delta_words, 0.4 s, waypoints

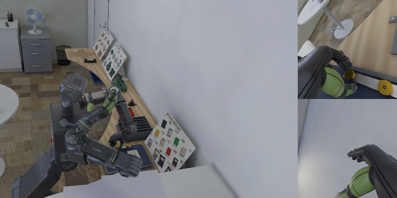R -143 608 1070, 4 -56 83, 90 -34 -27, 96, tips 15 -12 123, 21 106 124, 4 106 125, -13 107 122, -28 104 102. L -88 1268 1514, 1 100 1, 90 0 -43, 36, tips 15 -21 125, 24 -72 125, 7 -73 126, -10 -40 66, -22 -39 60. Base. Camera 2117, 5 50 87, 99 -10 0

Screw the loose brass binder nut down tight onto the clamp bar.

R left 1 up 2 tipaway 0 L left 2 up 2 away 1 ccw 51 close 12t500494499i500505500m500508500r500499500l500500500 B500500500
